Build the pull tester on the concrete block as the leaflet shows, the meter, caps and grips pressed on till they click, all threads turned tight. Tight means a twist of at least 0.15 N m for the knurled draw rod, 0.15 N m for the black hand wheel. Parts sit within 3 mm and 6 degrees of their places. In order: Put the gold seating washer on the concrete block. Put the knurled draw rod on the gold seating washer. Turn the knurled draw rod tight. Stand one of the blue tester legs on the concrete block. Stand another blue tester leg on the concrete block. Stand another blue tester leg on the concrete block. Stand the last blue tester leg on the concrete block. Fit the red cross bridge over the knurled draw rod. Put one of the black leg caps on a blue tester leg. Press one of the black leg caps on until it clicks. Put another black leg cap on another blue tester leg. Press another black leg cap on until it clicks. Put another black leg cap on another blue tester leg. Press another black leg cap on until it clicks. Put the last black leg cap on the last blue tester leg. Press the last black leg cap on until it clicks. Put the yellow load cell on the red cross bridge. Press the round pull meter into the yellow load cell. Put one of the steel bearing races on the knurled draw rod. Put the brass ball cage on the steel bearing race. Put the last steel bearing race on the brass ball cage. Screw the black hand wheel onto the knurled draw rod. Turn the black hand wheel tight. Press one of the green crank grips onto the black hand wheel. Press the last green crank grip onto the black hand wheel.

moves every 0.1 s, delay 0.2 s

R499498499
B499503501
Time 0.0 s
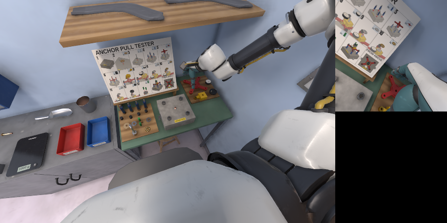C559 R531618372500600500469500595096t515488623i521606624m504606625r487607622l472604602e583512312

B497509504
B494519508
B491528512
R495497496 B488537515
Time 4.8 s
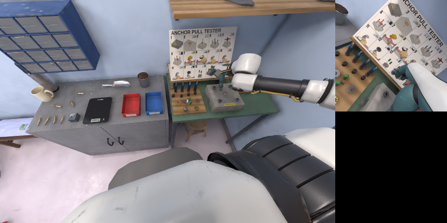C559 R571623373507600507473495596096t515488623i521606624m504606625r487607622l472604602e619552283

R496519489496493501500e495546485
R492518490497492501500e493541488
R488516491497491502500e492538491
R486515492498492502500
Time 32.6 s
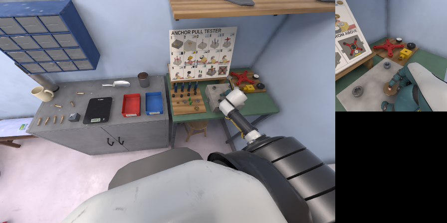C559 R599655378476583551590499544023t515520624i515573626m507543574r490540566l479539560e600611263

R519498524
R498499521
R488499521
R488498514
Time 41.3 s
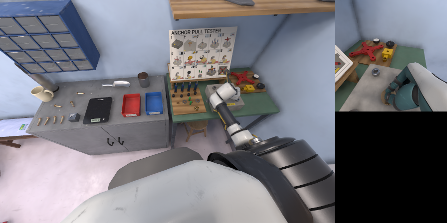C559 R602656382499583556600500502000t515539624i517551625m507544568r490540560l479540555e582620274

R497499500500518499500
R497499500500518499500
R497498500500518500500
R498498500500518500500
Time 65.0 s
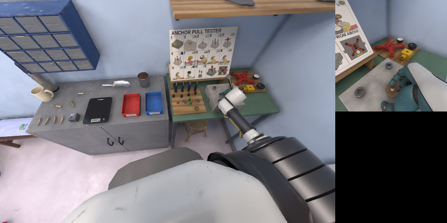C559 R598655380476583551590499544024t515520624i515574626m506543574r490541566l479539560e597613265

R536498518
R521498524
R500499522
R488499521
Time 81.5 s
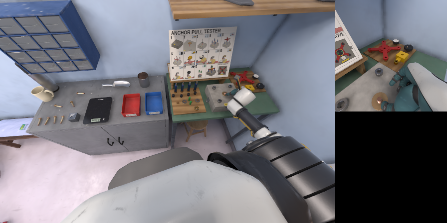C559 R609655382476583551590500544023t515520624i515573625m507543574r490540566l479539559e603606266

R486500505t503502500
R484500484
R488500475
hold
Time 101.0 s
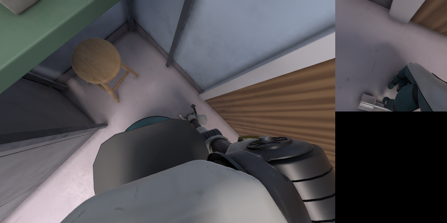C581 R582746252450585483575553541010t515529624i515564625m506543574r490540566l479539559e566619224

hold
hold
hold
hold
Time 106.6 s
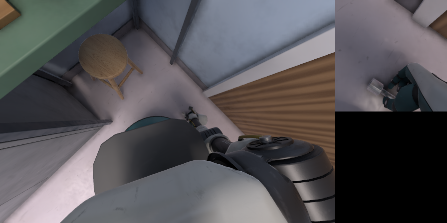C581 R582747253457587475561548563009t515529624i516564625m506543575r490540567l479539560e567619225

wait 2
Ri499502501
hold
R499498499t500505500i500496500
R498499499i501495500
R498500498t500505500i501494500
R498500500t500505500i501495500
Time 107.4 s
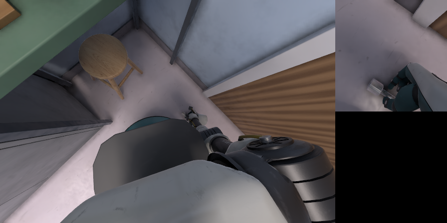C581 R582746253457587475561548563008t515530624i515563626m506543575r490540567l479539560e567619225

Rt500500499i500495500
Ri500495500
Rt501509498i501493498m500500499r500500499l500500499
Rt502518495i502487494m500500497r500500497l501500497
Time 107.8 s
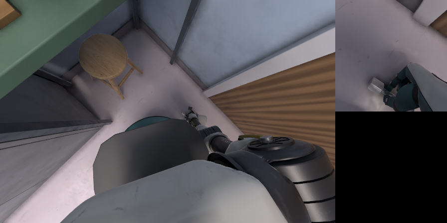C581 R581747253457587475561548563002t515533625i516557626m506543575r490540567l479539560e566620227

Rt503524492i504482491
Rm500500497r500500497l501501497
Rt502521492m500500497r500500497l501500497
Rt501521492m500500497r500500497
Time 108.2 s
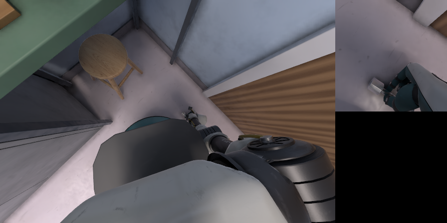C581 R581747253457587475561548563000t515535624i519555625m506543572r490540564l479539558e566620227

Rt506519493i492486493m500500497r500500497l500500498
hold
Rt509520492i493486493m500500497r500500497l500500498
Rt509517494i492488494m500500497l500501498
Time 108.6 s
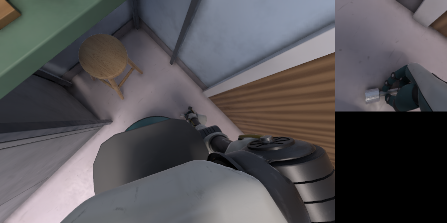C581 R581747253457587475561548563000t512537624i527550624m506544569r490540561l479539555e566620227

Rt510514495i494491496m500500497r500501498
Rt512512497i500497499m500500497r499501498l500501499
R501498497500500500500t510511497i500499500m500501498l500501499
Rt509510497i499500500r500501499
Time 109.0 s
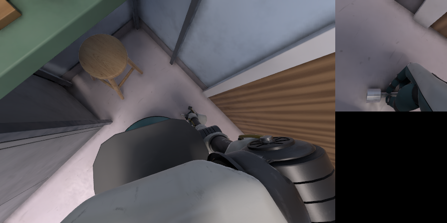C581 R581747254457587475561548563000t510534624i517551624m506544565r491540558l479540552e566620227

Rt508509498r500502500
Rt507508498i500499499m500500501
Rt506507498l500500501
Ri500499500m500500502r500500501
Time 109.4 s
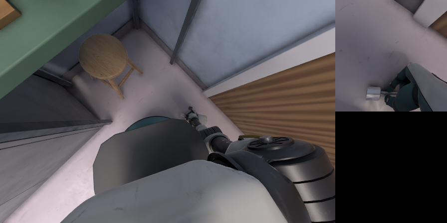C581 R581747254457587475561548563000t513534624i516554625m506545563r490542557l478541551e566619226

Rt505506499m500500502r500499502l500500502
Rl501499502
Rm500500502
R499498498t502503499i500499499m500500501
Rt500500499i500501500m500500499r500501499l500501499
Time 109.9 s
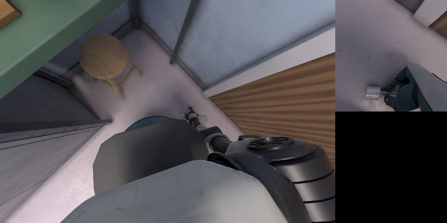C581 R581747253457587475561548563000t513534624i516555625m506544566r490541559l478541554e566619226

R499497498t500498500i500502500
R499496499t500496500i499504500
Rt501493500i499509500m500500502r500499501l500499501
R500496500t502496500i499509500m500498504r500498504l500498503
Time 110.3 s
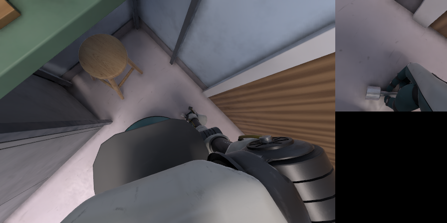C581 R581747253457587475561548563003t513533624i516556625m506545566r490542558l478541553e566619225

Rm500500503r500499505l500499502
Ri499502500m500500502r500499504l500500502
Rm500500502r500500504l500500502
Rm500500502r500500502
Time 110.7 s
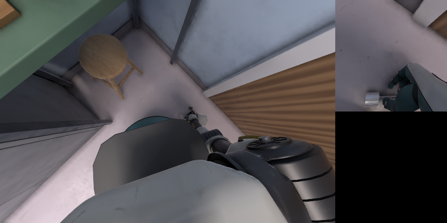C581 R581746253457587475561548563011t515528624i515565625m507544569r490541562l478540555e567619223

Rm500500502r500500502
Rm500500502l501500502
Rm500500502
Rm500500502
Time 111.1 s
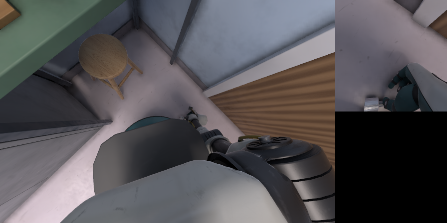C581 R581746253457587475561548563011t515528624i515565625m507544571r490540565l478540557e567619223

Rm499500502l500500501
hold
hold
Rm500500501
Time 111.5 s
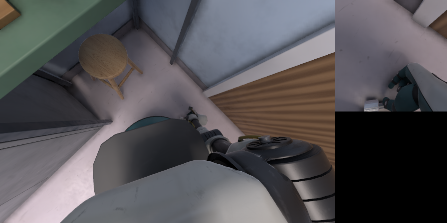C581 R581746253457587475561548563011t515528624i515565625m506543573r490540566l479540559e567619223

R499496500
R499492500
R500487500500498500500
R502482502500494500500
R504476504500490500500
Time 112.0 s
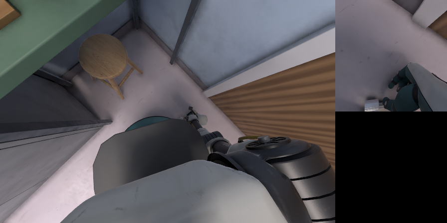C581 R581745253457587475561548563011t515528624i515565625m506543574r490540566l479540559e568619221

R504471505500487500500
R504471504500488500500
R502475503500491501500
R501483502500494501500
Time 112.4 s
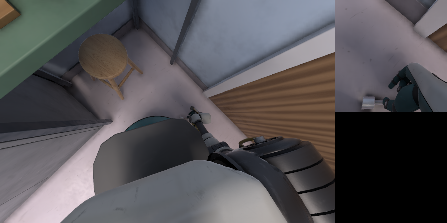C581 R583736255461587469552548571011t515528624i515565625m506543574r490540566l479540559e574616210

hold
R500496500
hold
hold
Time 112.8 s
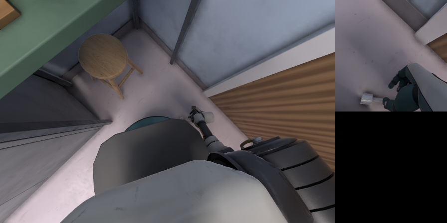C581 R583730255463587466546549574011t515528624i515565625m506543574r490540566l479540559e579613205

hold
Rt500496501i500505502m500500503
Rt500485502i501517503m499501518
Rt500471501i504529501m498520540
Rt500466498i507532498m498551546
Rt500473497i506523497m500560531
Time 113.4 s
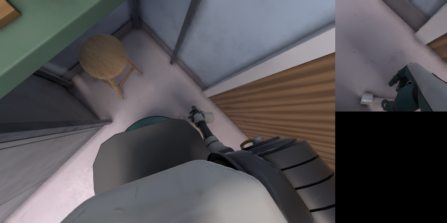C581 R583730255463587466546549574025t515520626i515577628m506542586r490540566l479540559e579613204

Ri505512497m502540510
Rm502520500
hold
hold
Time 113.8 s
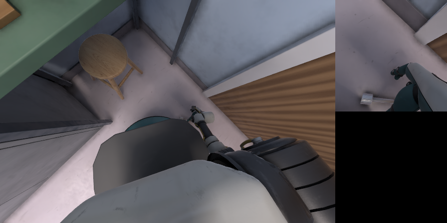C581 R583730255463587466546549574096t515488623i523603625m506601625r490540566l479540559e579613204

hold
hold
hold
hold
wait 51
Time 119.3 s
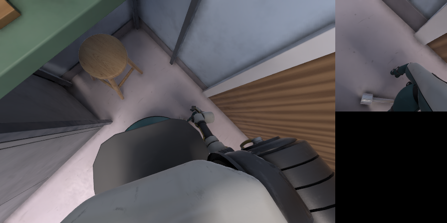C581 R583730255463587466546549574096t515488623i523604625m506606625r490540566l479540559e579613204

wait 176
B497503500
B490510500
B483518500
B483518500
B490511500
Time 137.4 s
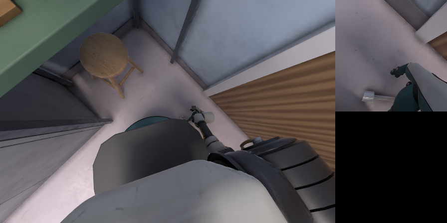C581 R583730254463586466546549574096t515488623i523604625m506606625r490540566l479540559e579613205

hold
R500501501500500500500
hold
hold
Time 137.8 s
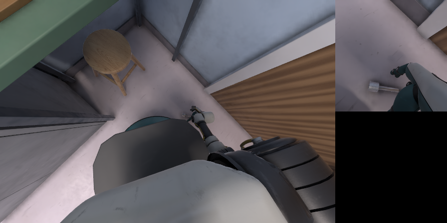C581 R583730255463587466546549574096t515488623i523604625m506606625r490540566l479540559e579613205

hold
hold
hold
hold
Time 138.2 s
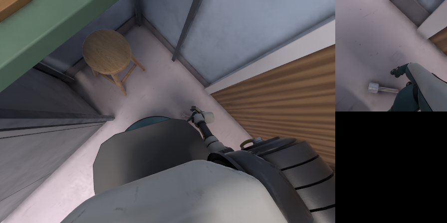C581 R583730255463587467546548574096t515488623i523604625m506606625r490540566l479540559e579613204

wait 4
R500499500501497499500t500516502i500489501m500489500
R499499501503494497500t500517502i500488501m500488500
R499500501504493497500t500515501i500489500m500488500
R499500500504493497500t500510500i500492499m500488500
R500501500504493497500t500510500i500491500m500488500
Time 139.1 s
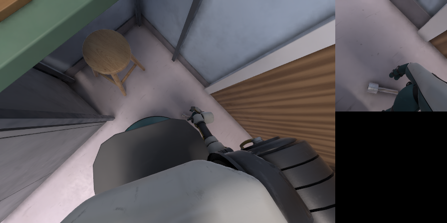C581 R583731255467588467544545578078t515502625i523593626m506596625r490540566l479540559e578613204

R499501500504492497500t500512500i500489500m500488500
R500502500504492497500t500511500i501488500m500488500
R499502501503493497500t500509500i500489500m500488500
R499503501503494498500t500509500i500488500m500488500
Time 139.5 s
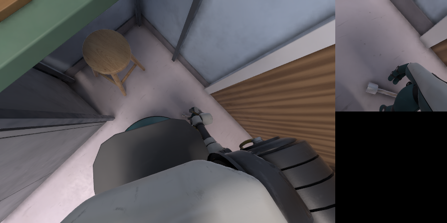C581 R583732256473591468537540584052t515514625i523582626m506581625r490540566l479540559e577613204

R499503501504494498500t500503500i500495500m500496500
R500503500504494498500t500504499i500497499m500498499r500500499l500500499
R500503499503495498500t500504500i500496500m500496500r499500500l500499500
R500503500503495498500t500503499i500497499m500498499
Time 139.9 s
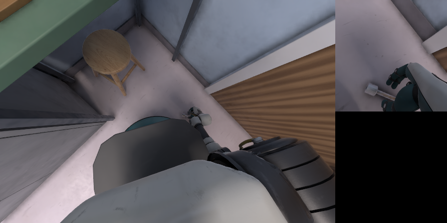C581 R583733256479593471531535589032t515523625i524570626m506570625r490540566l479540559e575614204

R500504500503495498500t500503499i500497500m500498500r500500498l501500499
R499504501503496499500i500499500r501500500l501500500
R500504501502496499500t500504500i500499500m500498500r500500499l501501499
R500505500502497499500i500499500r500501498l500501498
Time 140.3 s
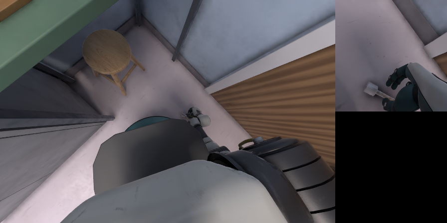C581 R583736256483595473525531592025t515527624i524567625m506568625r490540565l479539558e574615206

R500505500502497499500t500499500m501500500r500500501l500500501
R499505500t500501500i500498500m500498500r500500499l500499500
R500505500501498499500t500498500i500500501m500500501r500500502l500500502
R499505500l500500501
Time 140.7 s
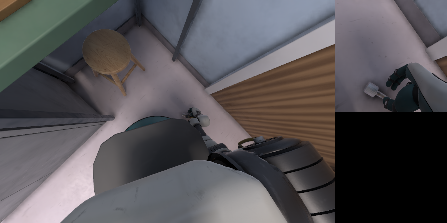C581 R584738256485596475521528594022t515529624i524566625m506566625r490540565l479539558e572616208

R499505500i500501500
hold
hold
hold
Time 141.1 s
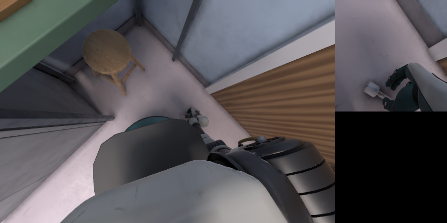C581 R583741256486596475520527594023t515528624i524566626m506566626r490541566l479539559e570617212

R500498499
R500500499
R499503498500499501500
R499504498
R499504498
R499503498
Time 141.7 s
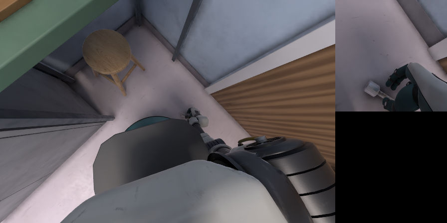C581 R583742256485596475520528594023t515528624i524566625m506566626r490541566l479539559e570618214

R498503499
R499503498
R499502500
R500502499
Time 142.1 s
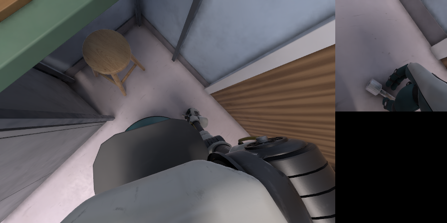C581 R583744255485596475519528594023t515528624i524566625m506566626r490541566l479539559e569618217

R499501499
R499501499
R499500500
R500500500
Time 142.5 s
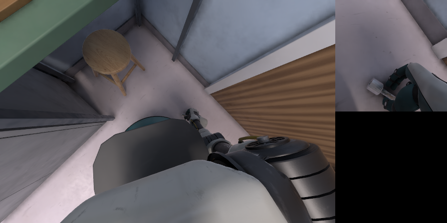C581 R583746255485596475519528594023t515528624i524566625m506566626r490541566l479539559e569619220

R500500499
R500500499
hold
R500499500
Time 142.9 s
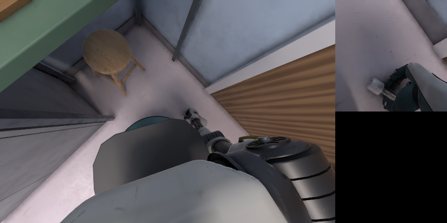C581 R583747255485596475519528594023t515528624i524566625m506566626r490541566l479539559e569619221

hold
hold
hold
Rt500504500i500495500m500495500
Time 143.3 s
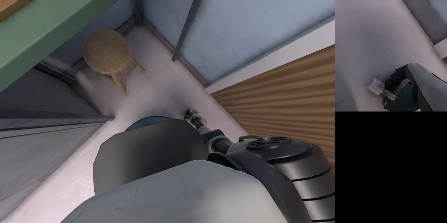C581 R583747255485596475519528594023t515528624i524566625m506565625r490541566l479539559e569619223

hold
Ri500495500m500495500
R499498500t500503501i500495500m500495500
Rt500503501i500495500m500495500
Rt500504500i500495500m500495500
